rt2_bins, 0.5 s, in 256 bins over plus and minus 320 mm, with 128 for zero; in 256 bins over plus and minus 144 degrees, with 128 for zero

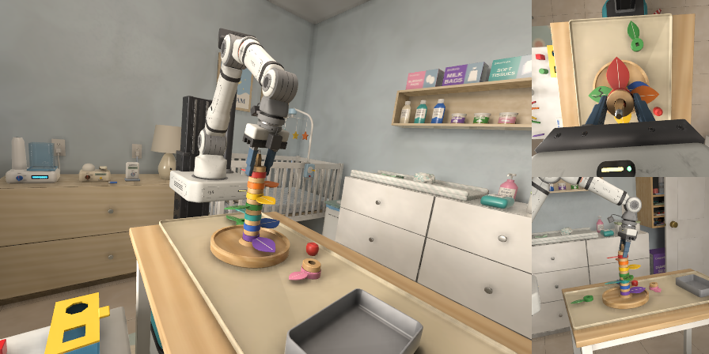R 561 -84 231, -26 0 -97, 0 100 0, 45. Base. Camera 1093 -462 320, -78 60 -16, 59 80 10

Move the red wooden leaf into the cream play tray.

0 128 128 142 128 128 128 174 128 128 128
